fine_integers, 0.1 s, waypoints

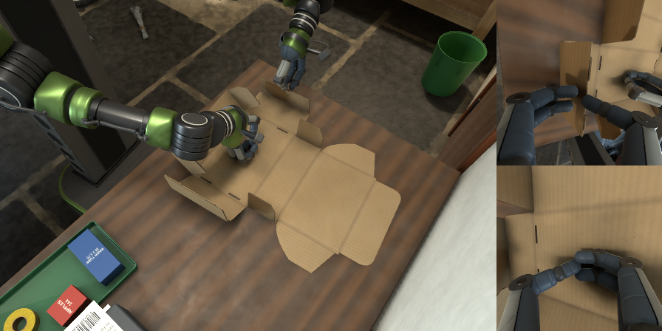R 547 57 8, 26 36 -90, 10 -93 -34, 0, tips 0 -7 127, 12 3 130, -12 1 125. L 545 216 62, 7 -39 -92, -4 -92 39, 8, tips 0 12 126, 12 -10 129, -12 -15 129. Base. Camera 799 -376 745, -27 44 -86, 85 53 1
54713,5694,764,-27510,-785,-3896,0,0,-678,12749,1151,300,13037,-1151,82,12496,54535,21585,6245,27348,-325,1080,767,0,1206,12582,1151,-1039,12923,-1152,-1503,12939,0,0,0

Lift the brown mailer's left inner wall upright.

54435,5757,-631,-27414,-698,-3824,0,0,-565,12753,1152,306,13012,-1151,827,13102,54546,21552,8191,27321,-240,952,711,0,1077,12759,1152,-1068,12912,-1151,-1497,12953,50,33,5
